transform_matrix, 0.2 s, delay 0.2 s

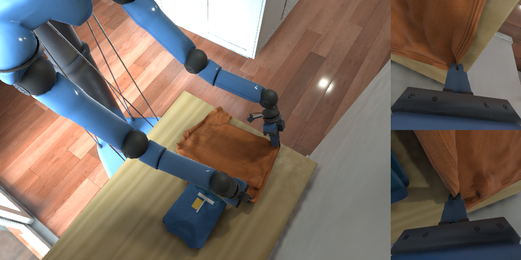R 755 -112 36, 44 22 -87, 4 96 27, 3. L 764 166 35, 43 -26 -87, 3 96 -27, 3. Base. Camera 756 -416 1135, -26 38 -89, 87 49 -5
right matrix: -0.898 0.038 0.438 0.755 0.150 0.963 0.223 -0.112 -0.413 0.266 -0.871 0.036; gripper: 0.003
left matrix: -0.903 0.031 0.429 0.764 -0.089 0.963 -0.255 0.166 -0.421 -0.268 -0.866 0.035; gripper: 0.003
base: 0.000 0.000 0.000

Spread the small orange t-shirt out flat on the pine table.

right matrix: -0.895 0.037 0.445 0.758 0.158 0.958 0.238 -0.114 -0.417 0.284 -0.863 0.030; gripper: 0.000
left matrix: -0.902 0.031 0.431 0.766 -0.094 0.960 -0.264 0.168 -0.422 -0.279 -0.863 0.030; gripper: 0.004
